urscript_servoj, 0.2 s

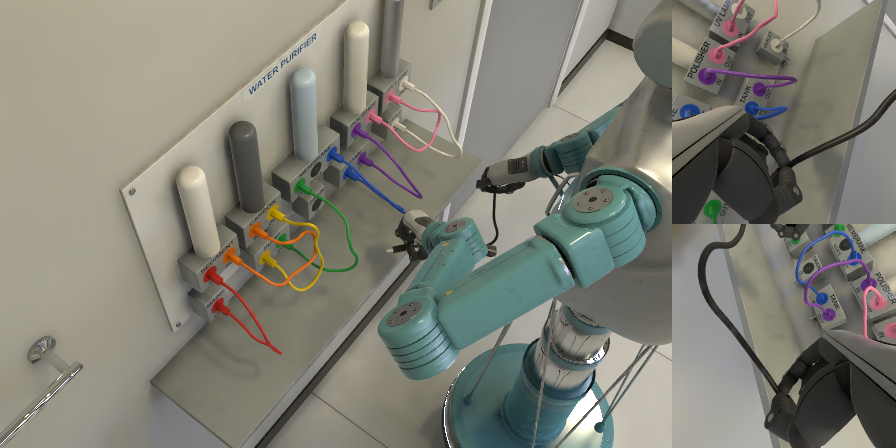R joints 15 32 -74 124 -21 -71 42, 301 -60 973, 29 -14 -95, 80 58 16, 0, tips 18 36 106, 19 51 108, 7 45 64. L joints 57 62 -104 133 -4 -60 65, 351 209 1019, 24 17 -95, -84 53 -12, 0, tips 18 -38 106, 20 -53 108, 7 -45 62. Torso joints 503. Base. Camera -45 963 2273, 35 -47 -81, -80 -60 0
servoj([0.2589, 0.5606, -1.2835, 2.1657, -0.3581, -1.2474, 0.7320]) # right
rq_move(255) # right
set_thumb([0.018, 0.036, 0.106]) # right
set_index([0.019, 0.051, 0.108]) # right
set_middle([0.007, 0.045, 0.064]) # right
servoj([0.9901, 1.0862, -1.8106, 2.3226, -0.0663, -1.0465, 1.1404]) # left
rq_move(255) # left
set_thumb([0.018, -0.038, 0.106]) # left
set_index([0.020, -0.053, 0.108]) # left
set_middle([0.007, -0.045, 0.062]) # left
set_torso([0.503])
set_base([0.000, 0.000, 0.0000])

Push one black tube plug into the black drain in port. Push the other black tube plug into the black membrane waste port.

servoj([0.3715, 0.4740, -1.3353, 2.1528, -0.2114, -1.2953, 0.5918]) # right
set_thumb([0.019, 0.049, 0.098]) # right
set_index([0.022, 0.037, 0.098]) # right
set_middle([0.007, 0.045, 0.063]) # right
servoj([1.1772, 1.2305, -1.8201, 2.4232, 0.1978, -0.8983, 0.8793]) # left
set_thumb([0.019, -0.048, 0.100]) # left
set_index([0.021, -0.043, 0.102]) # left
set_middle([0.007, -0.045, 0.063]) # left
set_base([0.000, 0.000, 0.0001])
